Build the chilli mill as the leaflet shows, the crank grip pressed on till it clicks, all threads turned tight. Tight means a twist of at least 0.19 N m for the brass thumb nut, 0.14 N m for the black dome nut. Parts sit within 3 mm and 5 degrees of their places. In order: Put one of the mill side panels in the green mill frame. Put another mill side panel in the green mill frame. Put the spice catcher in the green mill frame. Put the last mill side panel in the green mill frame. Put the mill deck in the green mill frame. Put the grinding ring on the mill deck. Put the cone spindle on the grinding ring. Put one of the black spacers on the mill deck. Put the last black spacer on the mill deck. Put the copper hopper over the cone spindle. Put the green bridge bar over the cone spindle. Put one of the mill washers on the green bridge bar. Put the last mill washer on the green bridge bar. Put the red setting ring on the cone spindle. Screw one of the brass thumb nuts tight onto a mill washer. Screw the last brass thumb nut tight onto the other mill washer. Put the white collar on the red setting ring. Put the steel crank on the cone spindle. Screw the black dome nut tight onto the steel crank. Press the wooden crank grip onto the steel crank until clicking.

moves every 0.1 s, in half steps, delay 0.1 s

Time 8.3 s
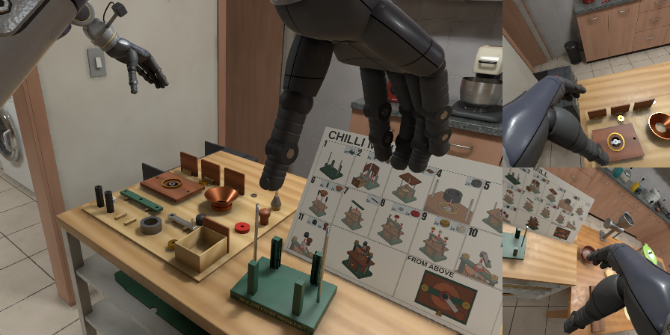C523 R519527315500600500587500548096t515488623i521606624m504606625r487607622l472604602e470522245 L435551499537591480454500411096t515512623i521394624m504394625r487393622l472396602e338544451

B544495460
B538496465
B532497471
B525497478
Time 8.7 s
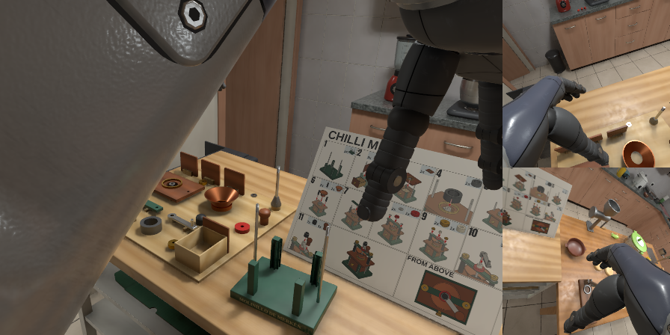C523 R533527305500600500593500538096t515488623i521606624m504606625r487607622l472604602e476522240 L472551497534591476443500418096t515512623i521394624m504394625r487393622l472396602e371544462

B518498484
B509499491
hold
hold
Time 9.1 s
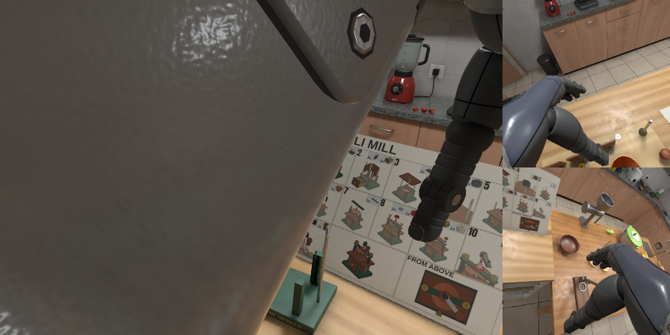C523 R538527300499600500594500534096t515488623i521606624m504606625r487607622l472604602e479522238 L485551495533591475440500420096t515512623i521394624m504394625r487393622l472396602e386544465

hold
hold
hold
hold
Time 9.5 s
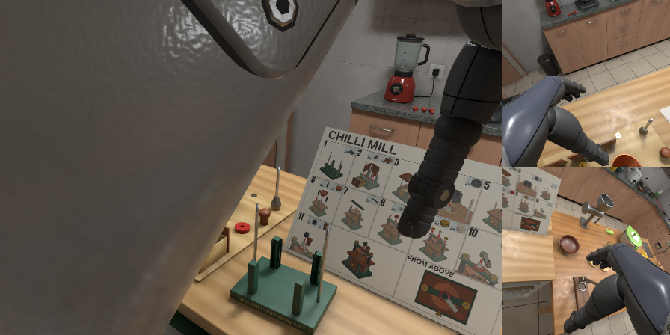C523 R537527300500600500594500534096t515488623i521606624m504606625r487607622l472604602e479522238 L483551495534591475440500420096t515512623i521394624m504394625r487393622l472396602e386544465

hold
hold
hold
hold
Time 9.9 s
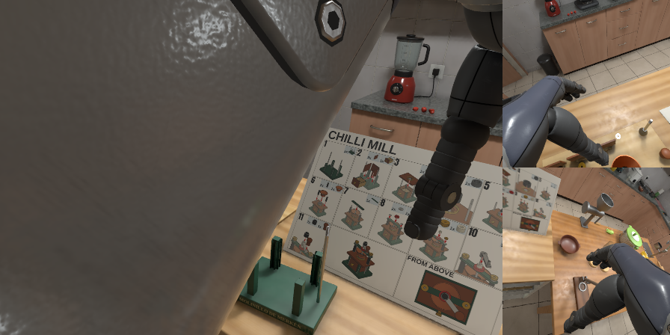C523 R538527301500600500594500534096t515488623i521606624m504606625r487607622l472604602e479522238 L484551496534591475440500420096t515512623i521394624m504394625r487393622l472396602e386544465

E507505
E529523
E561549
E589572
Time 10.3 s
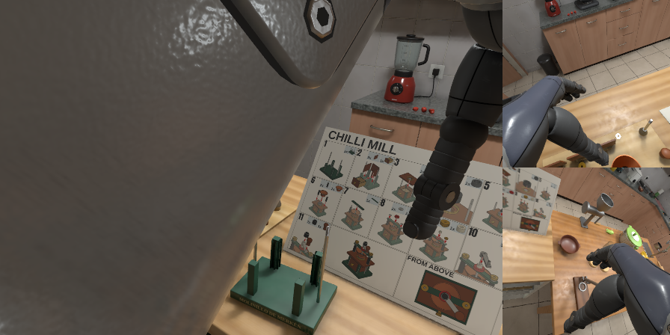C523 R538527301500600500594500534096t515488623i521606624m504606625r487607622l472604602e479522238 L484551496534591475440500420096t515512623i521394624m504394625r487393622l472396602e386544465

E603583
E597577
E571557
hold
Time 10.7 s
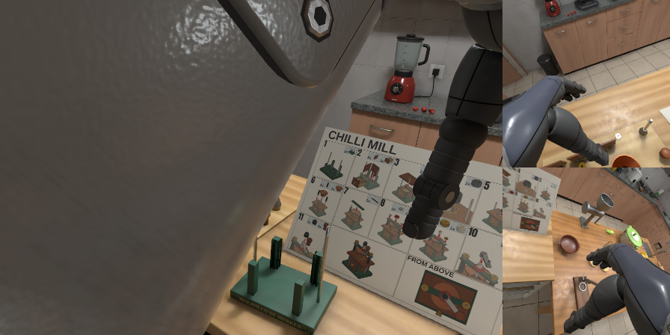C523 R538527301500600500594500534096t515488623i521606624m504606625r487607622l472604602e479522238 L484551496534591475440500420096t515512623i521394624m504394625r487393622l472396602e386544465

hold
hold
hold
hold
hold
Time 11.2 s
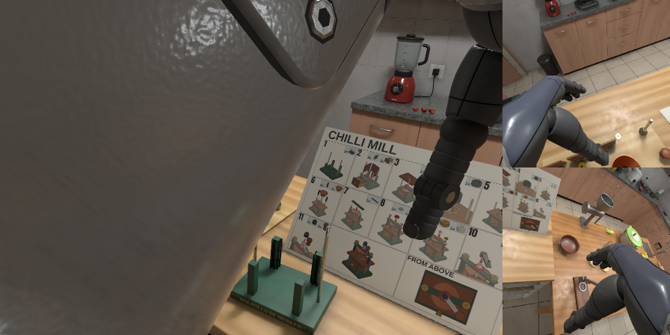C523 R538527301500600500594500534096t515488623i521606624m504606625r487607622l472604602e479522238 L484551496534591475440500420096t515512623i521394624m504394625r487393622l472396602e386544465

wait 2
Li501500500r500508501l500501501
Li502500500m501500500r500538496l502520507
Li502500500m502500500r502563471l505552498
Lr502554450l507562471
Lr502527451l505541452
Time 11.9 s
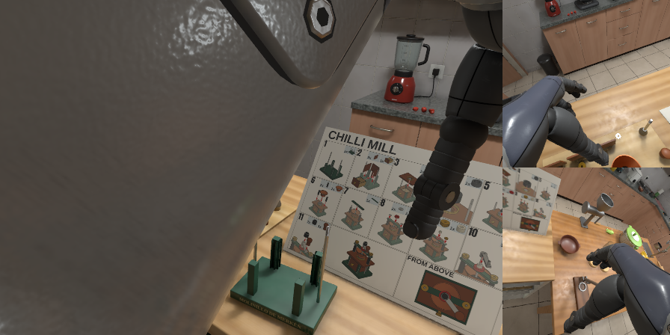C523 R538527301500600500594500534096t515488623i521606624m504606625r487607622l472604602e479522238 L484551496534591475440500420096t515512623i523395624m505394625r488447606l475434607e386544465

Lr501505473
Ll500500485
Lr500499497l501500498
R499508506502496499500 L499516498t500492501i501511501m500508500l501500497
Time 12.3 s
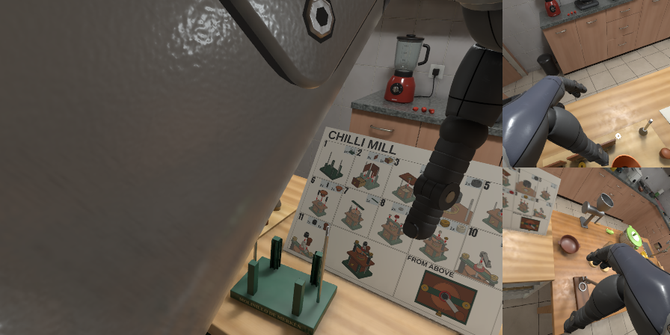C523 R538527301500600500594500534096t515488623i521606624m504606625r487607622l472604602e479522238 L484551496534591475440500420096t515512623i523394624m506394625r490460568l478461563e386544465

R499520517506488494500 L499544498t500488501i501515501m500512500
R501534528509480492500 L496572498t500488501i500513500m500512500
R501544537511474491500 L496592498t500488500i500511500m500512500l500500499e488552472
R502550541513470490500 L499602498t500487500i500512500m500512500e488552470
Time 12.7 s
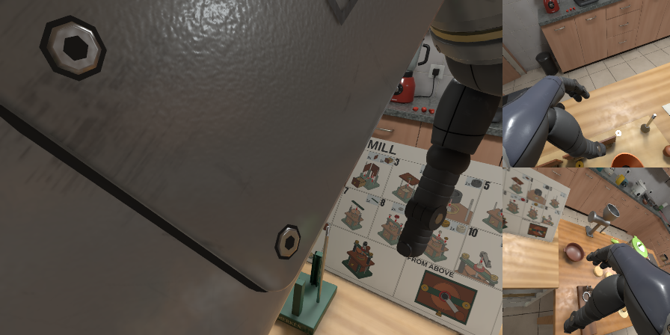C523 R538533305504600505590495544096t515488623i521606624m504606625r487607622l472604602e479528239 L484563495534591475440500420077t515500624i524410625m506406625r490460566l479461560e385550462

R500550542514470489500 L497604499t500487500i500513500m500512500e491552466
R502552541514470489500 L496602498t500488500i500512500m500512500e495550465
R502552541514470489500 L498596497t500489500i500512500m500512500e498544466
R502550541514470489500 L499582498t500490500i500512500m500512500e499536472
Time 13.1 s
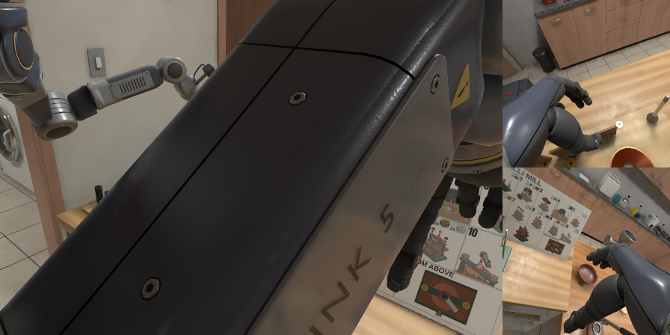C523 R539544316509598517576482563096t515488623i521606624m504606625r487607622l472604602e476543241 L484586495533591475440500420046t515485624i524425625m506421625r490460566l479461560e383561455

R502550541514470489500 L497562499t500491500i500505500m500512500e501526478
R502552541514470489500 L496540498t500490500i500505500m500505500e501516486
R505552542514470489500 Lt500497500i500503500m500505500e501504494
R505550542516470492500 Lt500496500m500503500
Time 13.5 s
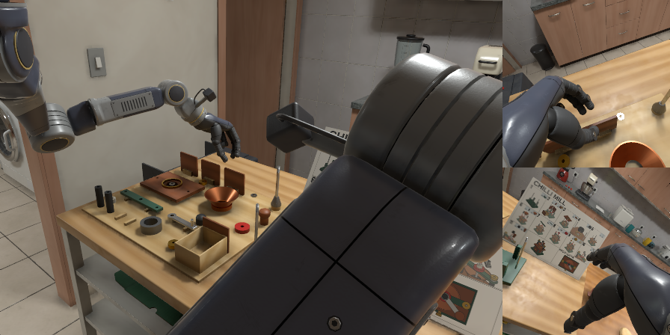C523 R540556326512595530558469576096t515488623i521606624m504606625r487607622l472604602e473557247 L484599495533591475440500420024t515473625i524434626m506433625r490460566l479461560e383567450

R504552540517470497500 Lt500497499i500502499m500503499
R504552540517472497500 Lt501487496i499506498m500506497r500500498l500500498
R505550542517470497500 Lt500497499i500502499m500502499r501500500l501500500
R506550541518470498500 L499500498t501492498i499504499m500504499r500500498l500500499
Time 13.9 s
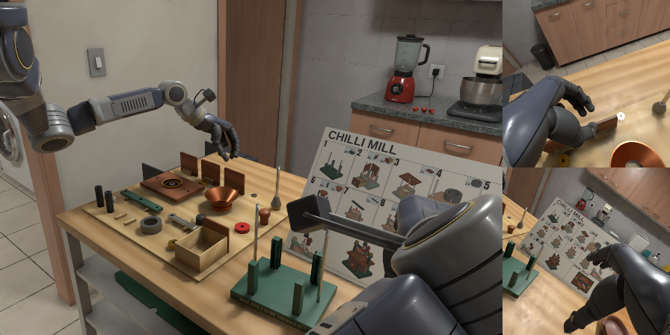C523 R541567336506590544538457582096t515488623i521606624m504606625r487607622l472604602e471566255 L484599495533591475440500420011t516466623i523439624m506439624r490460565l478461559e383567450

R506552541518470498500 Lt501488496i499506498m500506498r500500497l501500497
R506552541518470498500 Lt501485495i499507498m500507497l501500497
R505552542518470498500 Lt499509503i501495502m500495502r500500502l500500502
R506550541515472498500e536494539 Lr500500502l500500502
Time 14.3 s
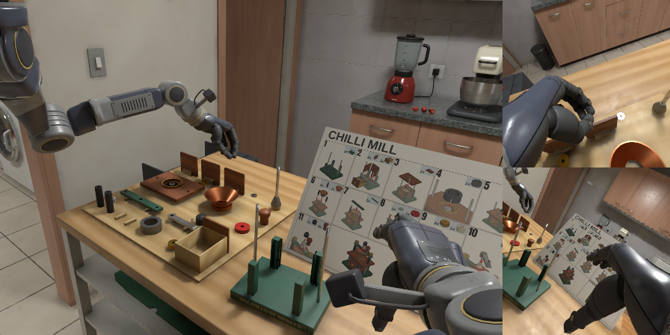C523 R543579346495583556519446582096t515488623i521606624m504606625r487607622l472604602e475570264 L484599495533591475440500420000t516455619i523444623m506445622r490460562l479461556e383568450

R507546538515474498500e540488541 Lr500500502
R504538530512478497500 Lr500500501l500500501
R502528522511482498500
R501516513506490499500 Lr500500501
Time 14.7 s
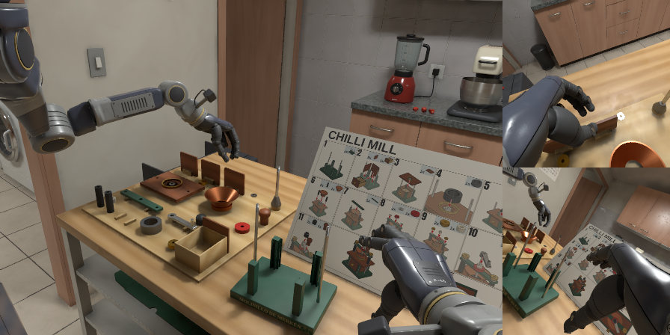C523 R544588355485576563503437578096t515488623i521606624m504606625r487607622l472604602e483568274 L484599495533591475440500420017t515469624i524437625m506437625r490460565l479461559e383568450

R499506506502496499500
R497500499
hold
hold
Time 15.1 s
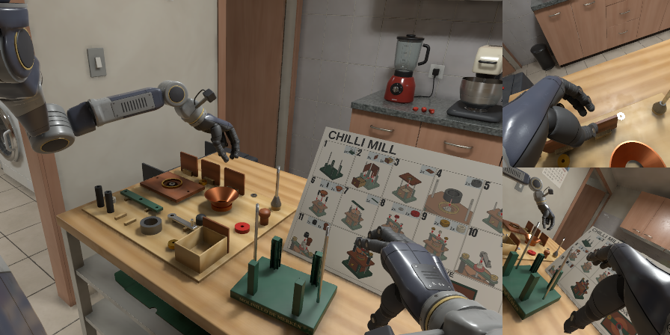C523 R544590356483575563500436576096t515488623i521606624m504606625r487607622l472604602e485567277 L484599495533591475440500420018t515470624i524437625m506437625r490460566l478461559e383568450

hold
hold
R498498497 L500498500
R497498495
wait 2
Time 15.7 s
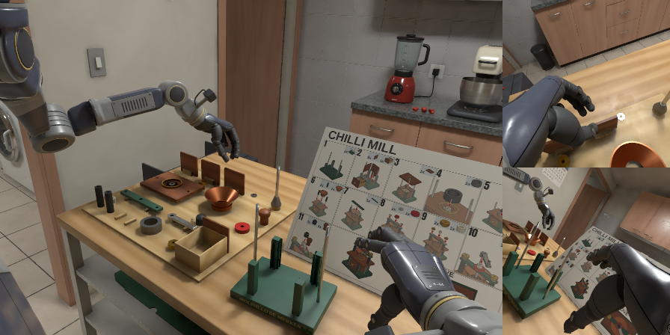C523 R544590356483575563500436577096t515488623i521606624m504606625r487607622l472604602e485567277 L484599495533591475440500420018t515470624i524437625m506437625r490460566l478461559e383568450

hold
L498518497
L496538498
L497542499
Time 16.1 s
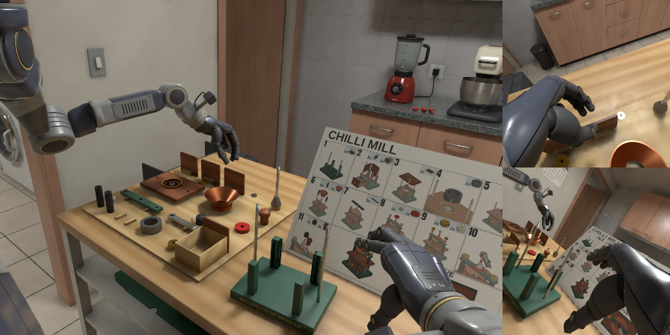C523 R544590356483575563500436577096t515488623i521606624m504606625r487607622l472604602e485567277 L484600495533591475440500420018t515470624i524437625m506437625r490460566l478461559e383568449

L499536498501498497500t500496500i500504500m500504500
L498528497t500495500i500505500
L496518498500500500500t500495500i500505500m500505500e500500500
L499508498t500495500i500505500m500505500
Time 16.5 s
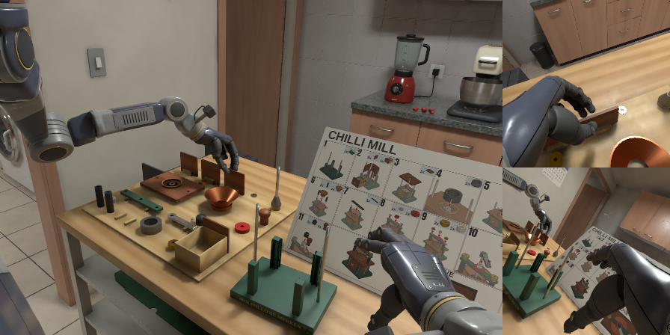C523 R544590356483575563500436577096t515488623i521606624m504606625r487607622l472604602e485567277 L484609495535590475440501420012t515467624i524440626m506439625r490460566l478461559e383572446

Lt500496500i500505500m500505500
Lt500496500i500506500m500505500
Lt500495500i500505500m500505500
Lt500498499i499502499m500500499
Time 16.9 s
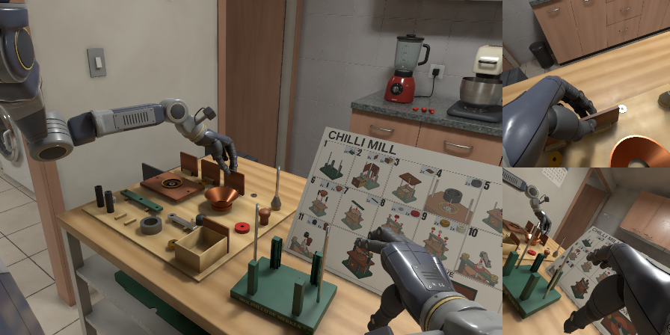C523 R544590356483575563500436577096t515488623i521606624m504606625r487607622l472604602e485567277 L484610495534591475440500420003t515463625i524446626m506445626r490460566l478461559e383571446

Lt501491497i499504498m500502498r500500499l501500499
Lt501485494i498506497m500505497r500500497l501500497
Lt502482493i498509496m500508496
Lr500500497l501500497
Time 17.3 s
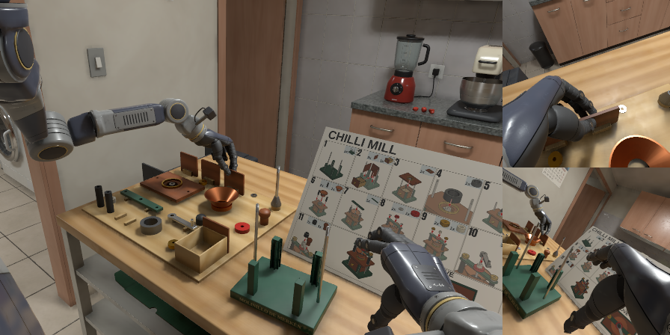C523 R544590356483575563500436577096t515488623i521606624m504606625r487607622l472604602e485567277 L484610495534591475440500420001t515461624i524446626m506445625r490460564l479461558e383571446

Lr500500497l501499497
hold
Lr500500497l500500498
L497494499r500499497l500500498
L499476498
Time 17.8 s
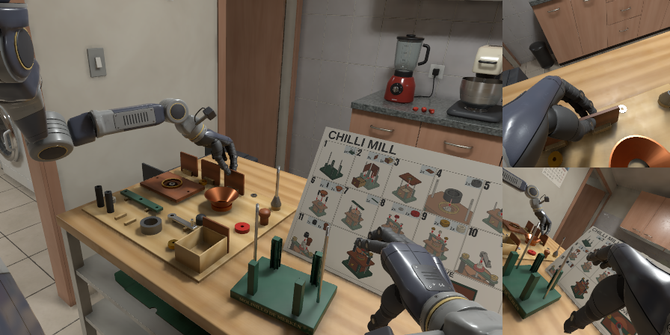C523 R544590356483575563500436577096t515488623i521606624m504606625r487607622l472604602e485567277 L484610495534591475440500420000t515461624i524446625m507446625r490460561l479460554e383571446

L500454496500502500500
L501444483500510500500r499499498l500499499
L507444465500518500500
L515450444500524500500e501482516
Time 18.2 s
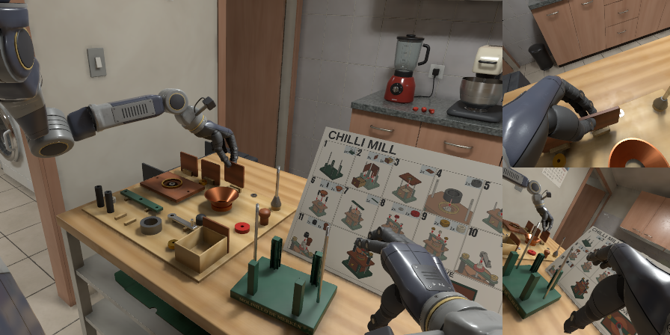C523 R544590356483575563500436577096t515488623i521606624m504606625r487607622l472604602e485567277 L484602494533591474438500422000t515461624i524447625m507446625r490459558l479460552e383569448

L521456424500530500500r500499499l500499499e504484514
L523456411500534500500e508486514
L525454407500536500500e515486517
L525454407500536500500e521484520
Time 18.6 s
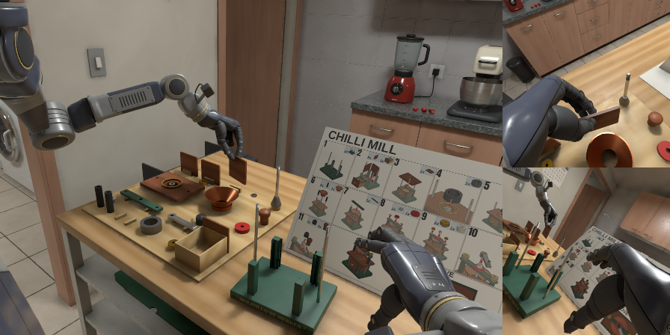C523 R544590356483575563500436577096t515488623i521606624m504606625r487607622l472604602e485567277 L489592478527591468422500437000t515461624i524447625m507446625r490458556l478459551e383566451

L523454408500534500500e526482519
L525454407498534501500e533480520
L525454407498536501500e540478523
L525456407500536500500e544476522
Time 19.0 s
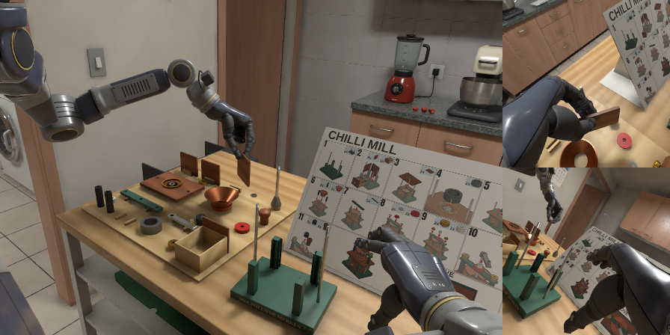C523 R544590356483575563500436577096t515488623i521606624m504606625r487607622l472604602e485567277 L494583460518591462410500457000t515461624i524447625m507446625r490458556l478459551e388562455

L525456407499534498500e549474519
L523454408499534498500
L523454408500536500500
L525454407500536500500
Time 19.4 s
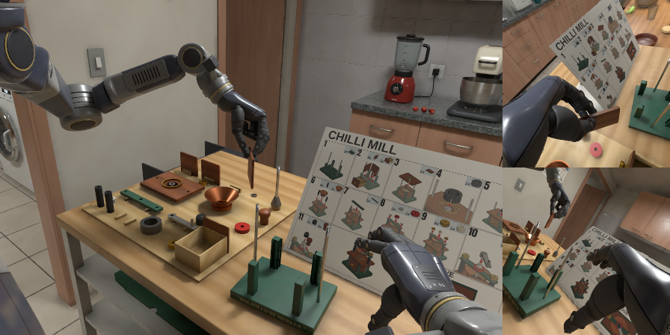C523 R544590356483575563500436577096t515488623i521606624m504606625r487607622l472604602e485567277 L500572437506591458401500486000t515461624i524447625m507446625r490458556l478459551e399557460

L526456409498534501500e572466507
L524458410498534501500e575464503
L523464411499536498500e574468494
L520480422499534498500
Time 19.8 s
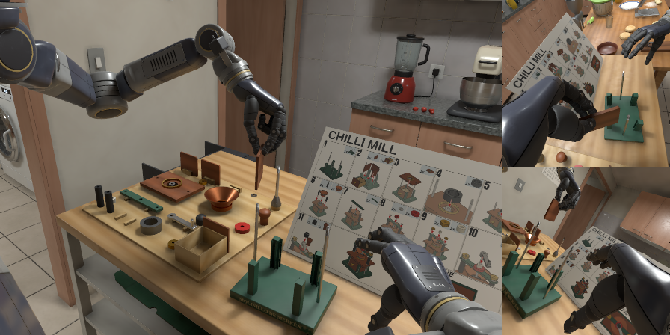C523 R544590356483575563500436577096t515488623i521606624m504606625r487607622l472604602e485567277 L506563417494591458401499513000t515461624i524447625m507446625r490458556l478459551e414549461

L517498436500532500500
L512522450500528500500
L509540461499522498500
L506556475499516498500t503484494r500499499
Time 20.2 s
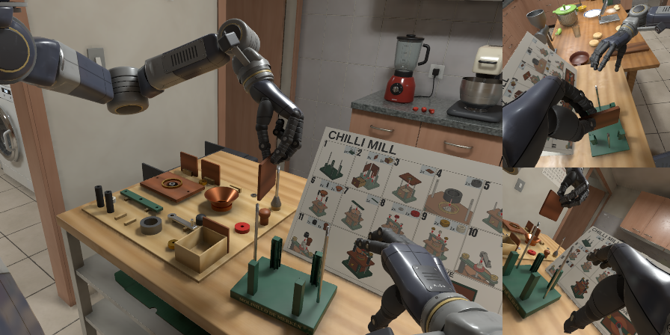C523 R544590355483575563500436577096t515488623i521606624m504606625r487607622l472604602e485567277 L510562402484591461407499537000t515461624i524447625m507446625r490458556l478459551e427547458

L502566487500514500500e505526485
L499570494500512500500e499526487
L499566498500510500500e498528485
L498558501e494524487
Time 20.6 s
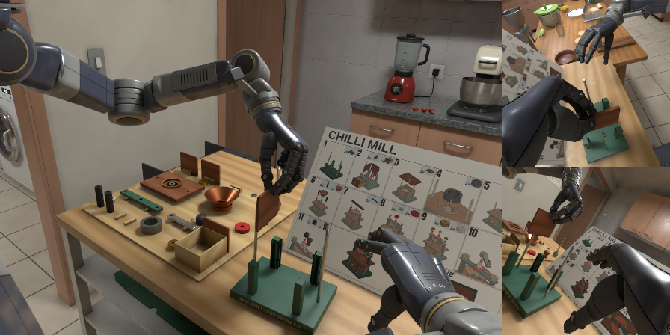C523 R544590356483575563500436577096t515488623i521606624m504606625r487607622l472604602e485568276 L511574399480591463412499547000t516461624i524447625m507446625r490457556l478459551e428553454

L497546499
L496526500
hold
hold
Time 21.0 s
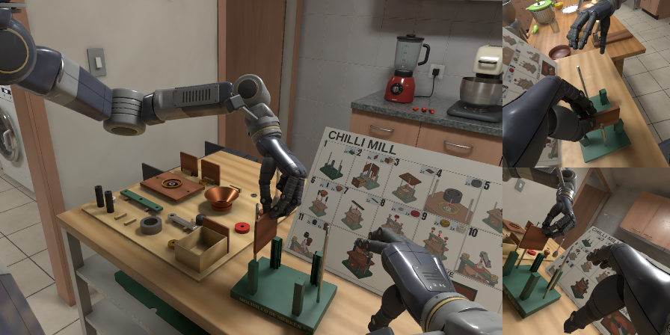C523 R544590355483575563500436577096t515488623i521606624m504606625r487607622l472604602e485567276 L510587399478591464414499550000t516461624i524447625m507446625r490457556l478459551e427557452

hold
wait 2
L500502500500498500500
L500506500
L497508499500496500500
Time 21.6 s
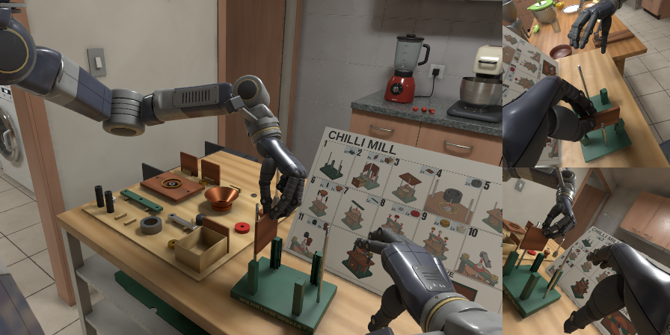C523 R544590356483575563500436577096t515488623i521606624m504606625r487607622l472604602e485567277 L511587399479591463413499549000t516461624i524447625m507446625r490457556l478459551e427557452

L497508499
L498508501499496498500
L498508501
L497506499
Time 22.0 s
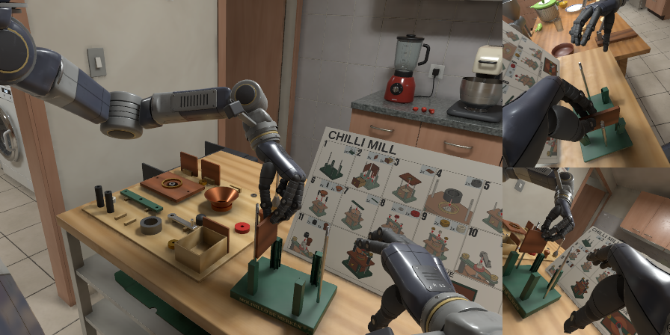C523 R544590355483575563500436577096t515488623i521606624m504606625r487607622l472604602e485567277 L511589399480590462412500547000t516461624i524447625m507446625r490457556l478459551e425559451

L497506499
L497508499
L497508499
hold
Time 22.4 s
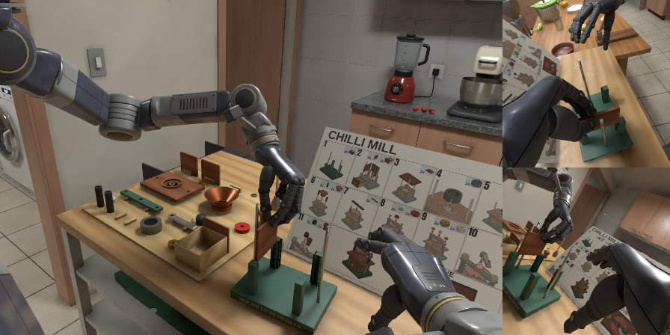C523 R544590356483575563500436577096t515488623i521606624m504606625r487607622l472604602e485567277 L511591399480590462412500547000t516461624i524446625m507446625r490457556l478459551e425560451

hold
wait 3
L497498502
hold
hold
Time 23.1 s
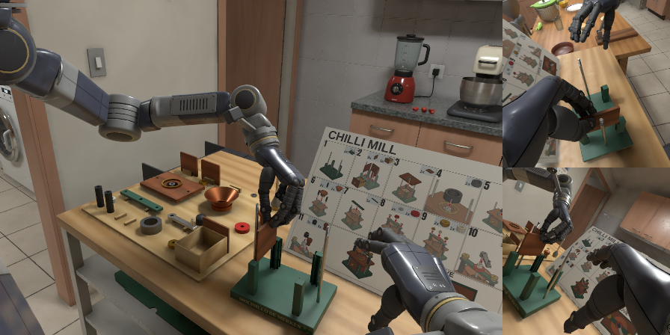C523 R544590355483575563500436577096t515488623i521606624m504606625r487607622l472604602e485567277 L511591399480590462412500547000t516461624i524446625m507446625r490457556l478459551e425560451

hold
L496514498
L496532498
L497544499502500499500
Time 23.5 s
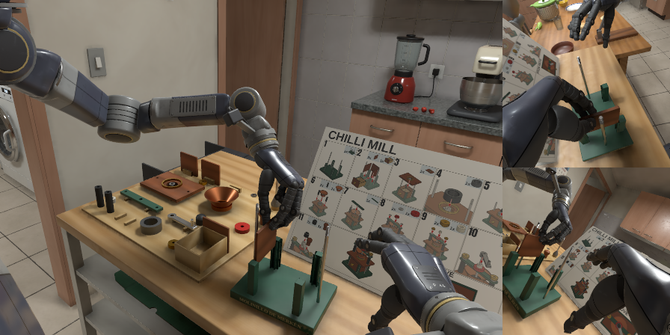C523 R544590355483575563500436577096t515488623i521606624m504606625r487607622l472604602e485567277 L510594399480590462412500547000t516461624i524446625m507446625r490457556l478459551e424561450

L498550501e496512490
L497548499
L497540499
L497526499
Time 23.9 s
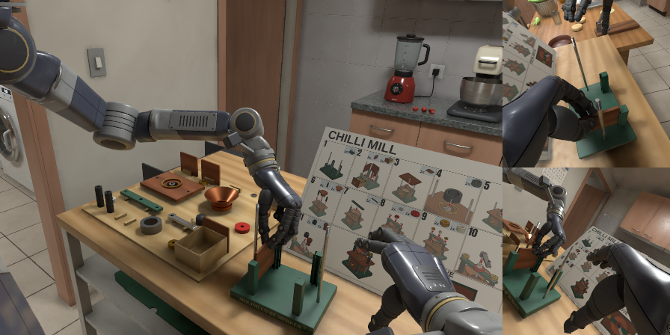C523 R544590355483575563500436577096t515488623i521606624m504606625r487607622l472604602e485567277 L510603399480591463412500547000t516461624i524446625m507446625r490457556l478459551e423564448

L497514499t503487496i498506498m499506498
L497506499t501496499i499502499m500502499
Lt500501500i500499500m500499500
Lt500502500i500498500m500498500
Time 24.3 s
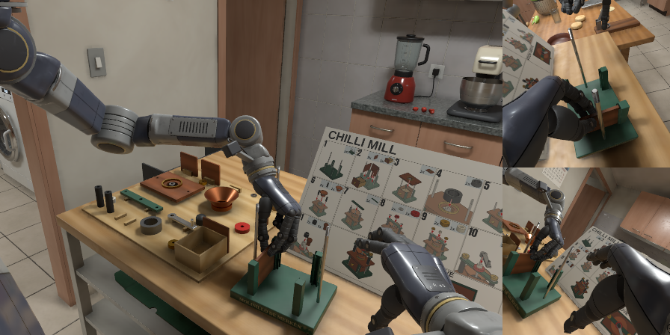C523 R544590355483575563500436576096t515488623i521606624m504606625r487607622l472604602e485567277 L510607399480591463412500547001t516462624i524446626m507445625r490457556l478459551e422566447

Lt500503500i500497500m500497500
Lt500504500i500496500m500496500
Lt500505500i500494500m500495500r500502504l500500503
Lt499503500l500501503
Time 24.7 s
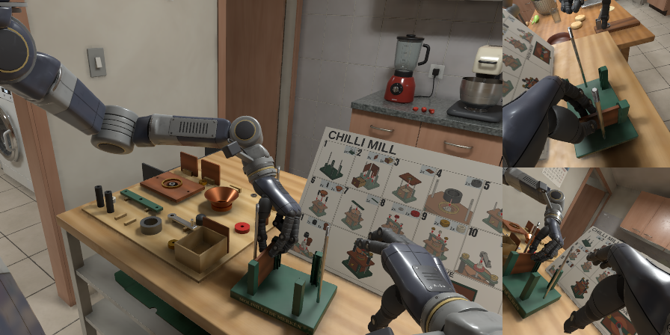C523 R544590356483575563500436577096t515488623i521606624m504606625r487607622l472604602e485567277 L510608399480591463412500547009t516466624i524442626m507441625r490457556l478459551e422566447

Lr500502507l501502506
Ll500501503
Lr500500504l500500503
Lr500500502l500500502
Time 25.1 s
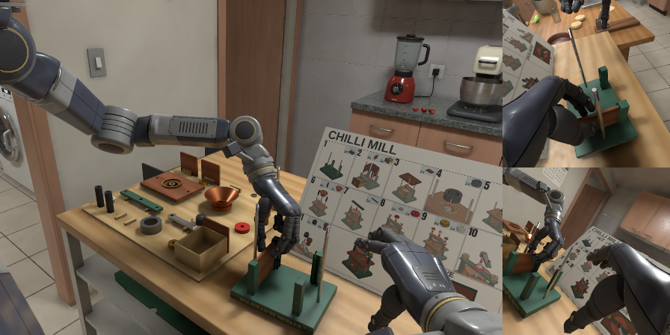C523 R544590355483575563500436577096t515488623i521606624m504606625r487607622l472604602e485567277 L510608399480591463412500547014t515468624i524438626m507438625r490460563l478460556e422566447

Lr500500502
Lr500500502
Ll501500501
L500496500
L499486503
L500472504l500501501
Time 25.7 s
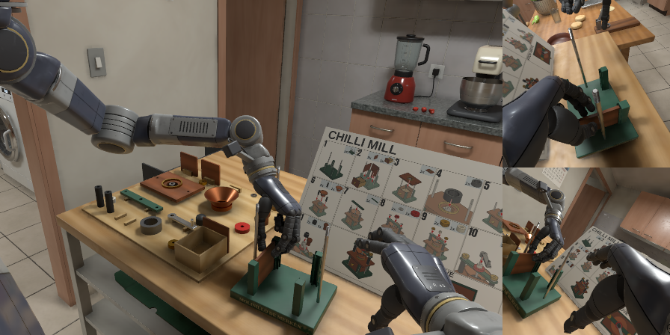C523 R544590355483575563500436577096t515488623i521606624m504606625r487607622l472604602e485567277 L510607399480591463412500547015t515468624i524438626m507438625r490459566l479460559e422566447

L502466508
L502464511500498500500t500502500i500499500m500498500
L497464514500494500500
L491466520500490500500
